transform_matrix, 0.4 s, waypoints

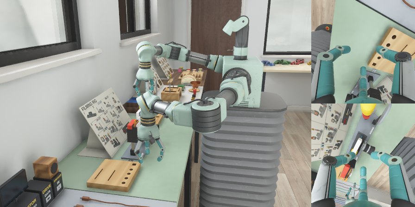R 504 58 284, 5 -6 -100, -100 3 -5, 44, tips 0 -30 146, 26 15 146, -25 15 146. L 395 415 118, 0 -1 -100, 59 81 0, 70, tips 0 43 147, 37 -21 147, -37 -21 146. Base. Camera 127 1389 670, 22 -93 -30, -97 -23 -2
right matrix: -0.035 -0.998 0.049 0.504 -0.998 0.032 -0.059 0.058 0.057 -0.051 -0.997 0.284; gripper: 0.044; thumb: 0.000 -0.030 0.146; index: 0.026 0.015 0.146; middle: -0.025 0.015 0.146
left matrix: -0.806 0.591 0.001 0.395 0.591 0.806 -0.005 0.415 -0.004 -0.004 -1.000 0.118; gripper: 0.070; thumb: 0.000 0.043 0.147; index: 0.037 -0.021 0.147; middle: -0.037 -0.021 0.146
base: 0.000 0.000 0.000

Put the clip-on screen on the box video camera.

right matrix: -0.038 -0.998 0.044 0.475 -0.998 0.035 -0.058 0.024 0.057 -0.046 -0.997 0.304; index: 0.026 0.015 0.147
left matrix: -0.806 0.591 0.000 0.395 0.591 0.806 -0.005 0.414 -0.003 -0.004 -1.000 0.119; middle: -0.038 -0.021 0.146
